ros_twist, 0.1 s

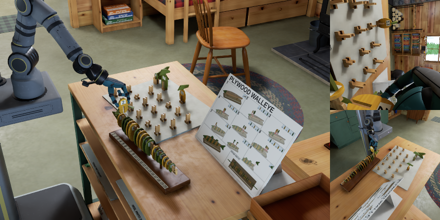R 365 -348 164, 9 -63 -77, 99 15 0, 23, tips 14 14 104, 13 62 105, 6 38 52. Base. Camera -120 -1746 1059, 36 76 -53, 90 -43 0

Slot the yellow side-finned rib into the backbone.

twist: {linear: {x: 0.002, y: 0.003, z: -0.022}, angular: {x: 0.00, y: 0.00, z: 0.00}}
gripper: {position: 0.008}
thumb: {thumb_x: 0.000, thumb_y: 0.000, thumb_z: 0.000}
index: {index_x: 0.000, index_y: 0.000, index_z: 0.000}
middle: {middle_x: 0.000, middle_y: 0.000, middle_z: 0.000}
cmd_vel: {linear: {x: 0.000, y: 0.000}, angular: {z: 0.00}}
